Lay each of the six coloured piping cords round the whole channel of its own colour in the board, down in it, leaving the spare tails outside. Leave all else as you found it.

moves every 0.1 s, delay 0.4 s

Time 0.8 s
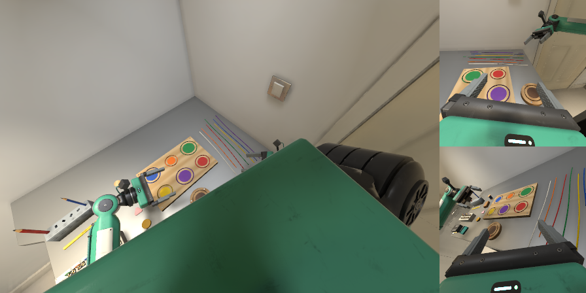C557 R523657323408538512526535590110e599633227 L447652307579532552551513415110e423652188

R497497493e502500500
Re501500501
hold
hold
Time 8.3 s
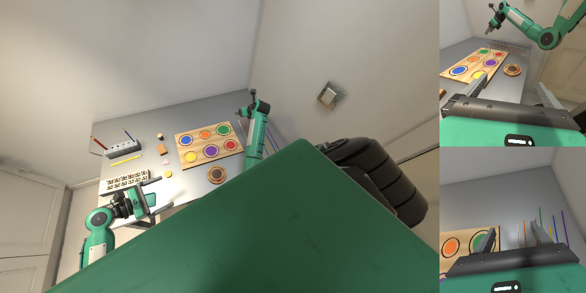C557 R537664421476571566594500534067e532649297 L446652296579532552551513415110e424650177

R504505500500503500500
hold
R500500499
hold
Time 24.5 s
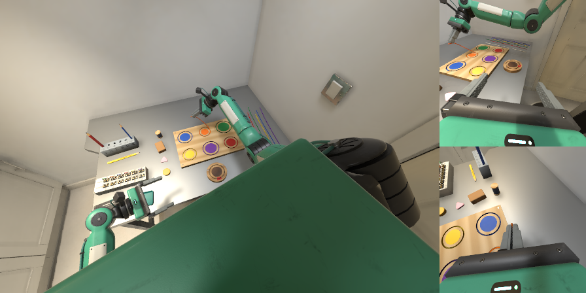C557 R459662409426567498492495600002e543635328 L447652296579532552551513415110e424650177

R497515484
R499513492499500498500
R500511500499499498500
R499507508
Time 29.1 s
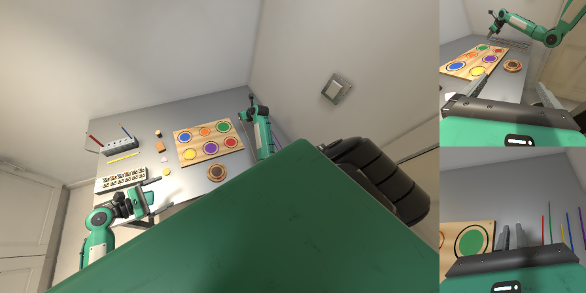C557 R537672423471571565592501540015e555651296 L446652296579532552551513415110e424650177

R515499502500507500500e492497504
R508499500
hold
hold
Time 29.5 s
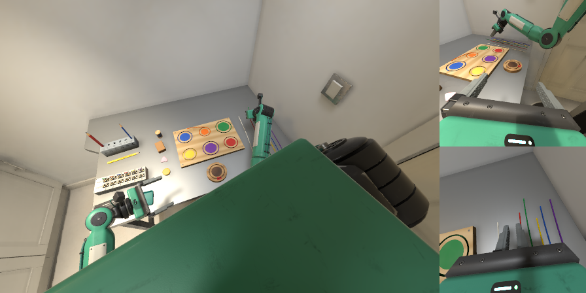C557 R551673426485571569598500521015e541650298 L446652296579532552551513415110e424650177

R500499500
hold
R500501502500501500500
R499504506
R498508511500501500500
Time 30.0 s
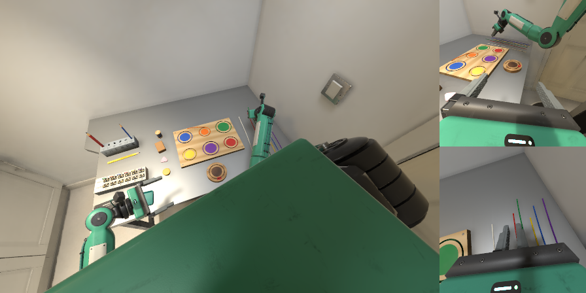C557 R553673426488571569599500517015e539650299 L446652296579532552551513415110e424650177

R498511517501502500500e486492517
R497514520500502500500e482490520
R495515519500502500500
R497514515500502499500
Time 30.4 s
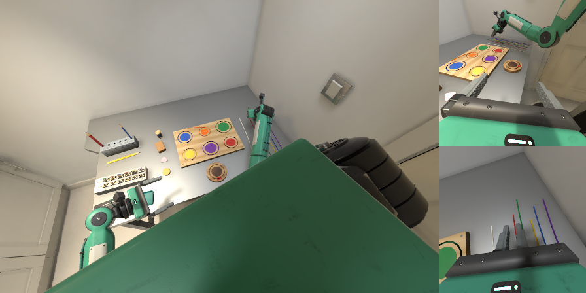C557 R553675429489571570599500516015e539649301 L446652296579532552551513415110e424650177

R499513510
R500511505
R500509501
R500506500
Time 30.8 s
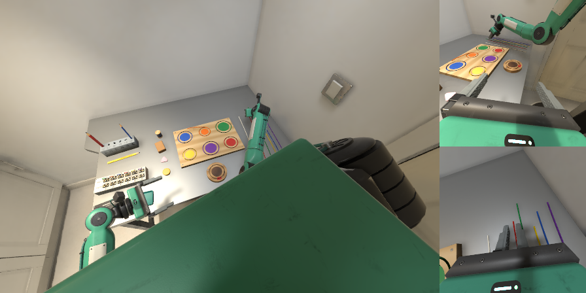C557 R552681436490571570599500514015e535646307 L446652296579532552551513415110e424650177

hold
R500502499500501500495
hold
R501502499500500500496
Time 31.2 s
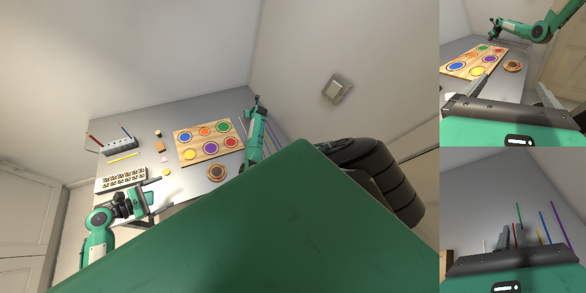C557 R551685438491571570599500513015e535645309 L446652296579532552551513415110e424650177

R502502500500500500497
R502502500500500500497
hold
R503502500499500499497
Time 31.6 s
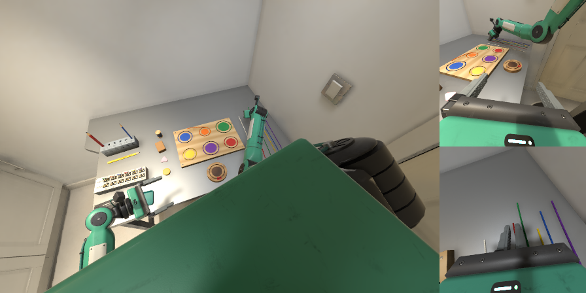C557 R551685439491571570599500512009e535645310 L446652296579532552551513415110e424650178

hold
hold
hold
R503488499
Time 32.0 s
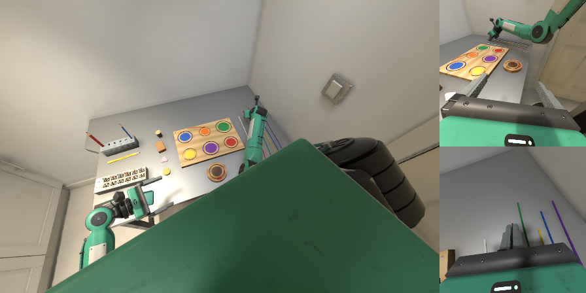C557 R551685439491570571599500513001e535645310 L446652296579532553551513415110e424650178

R503473498500500499504
R501463496502495498500e504501497
R499463492504489497500e514504495
R500462490505486497500e518505494
R501461490505486497500e518505496
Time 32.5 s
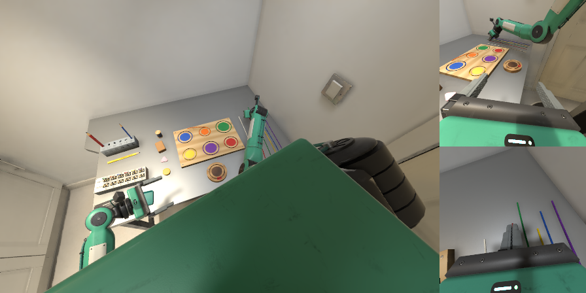C557 R552684438491571570599500513001e534645310 L446652296579532552551513415110e424650177

R501460489505486497500
R501459488505486496500
R501457486505486496500
R501457485506486497500
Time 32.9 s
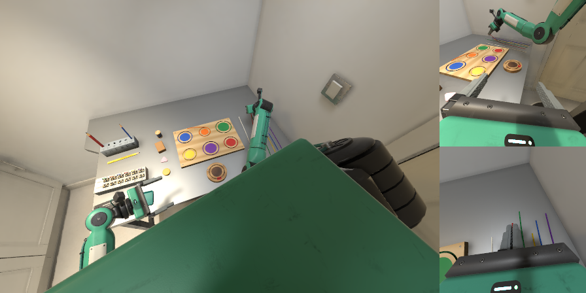C557 R552669436485568572597495525002e538646307 L446652296579532552551513415110e424650177

R501455485506486498500e522499503
R501455486506486497500e523497505
R501455486506486497500e522496508
R500454486506487497500e520495511
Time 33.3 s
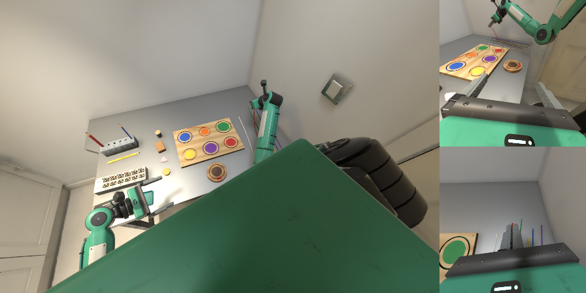C557 R552652431475564572589487543002e545648306 L446652296579532552551513415110e424650177

R499453486506487498500
R498453487506487498500
R500453489505492500500
R501454489503497501500
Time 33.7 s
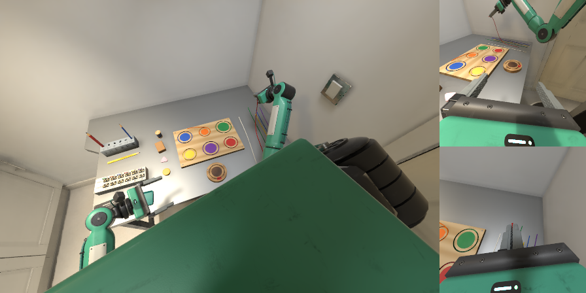C557 R552634425463560571579479558002e554647307 L446652296579532552551513415110e424650177

R502461482503498502500
R503466474503497502500
R504469471503497503500
R504467472503497503500
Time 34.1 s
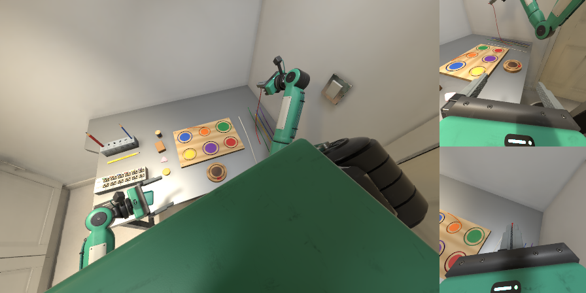C557 R552614420453555569568472568002e560644313 L446652296579532552551513415110e423650177

R503468475e508495507
R502470476501498500500e521493505
R500473472500495500500e535492500
R497476469500492500500e542491497
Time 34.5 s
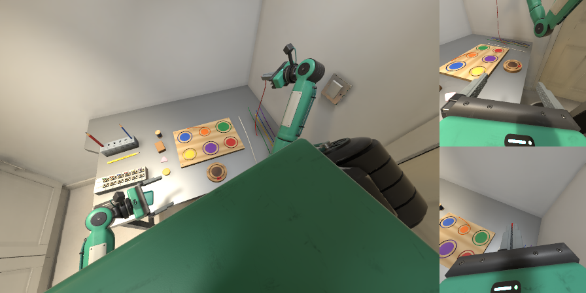C557 R553599411450550570566471569002e562642316 L446652296579532552551513415110e423650177

R491480473500489500500e539490498
R485486480500487500500e533490499
R480493482500484501500e532491495
R476499480500482501500e526493493
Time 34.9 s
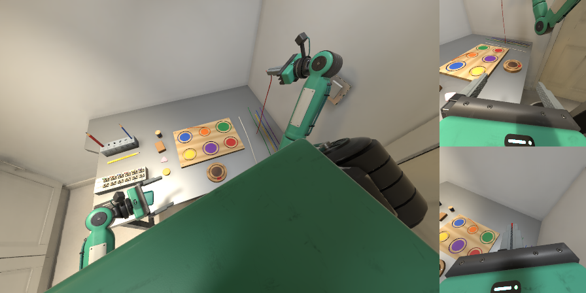C557 R554587401446549569564470571002e570640317 L446652296579532552551513415110e424650177

R473501476500481500500e524493492
R469501472500481500500e516495495
R466500469499482501500e505498499
R463500468499483501500e494502502
